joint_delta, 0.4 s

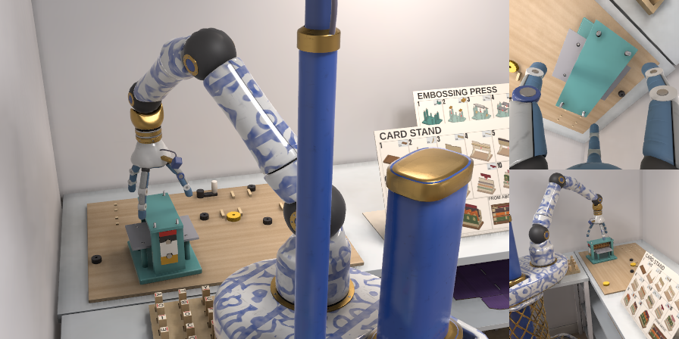R joints -15 35 -23 93 16 55 -76, 555 -12 185, -1 0 -100, 46 89 -1, 142, tips 0 -82 147, 71 42 147, -71 41 147. Torso joints 578. Base. Camera -630 857 935, 63 -65 -43, -72 -70 -1

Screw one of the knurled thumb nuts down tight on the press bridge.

R506511529442478538433482t500512500i489493500m511493500 B500500500
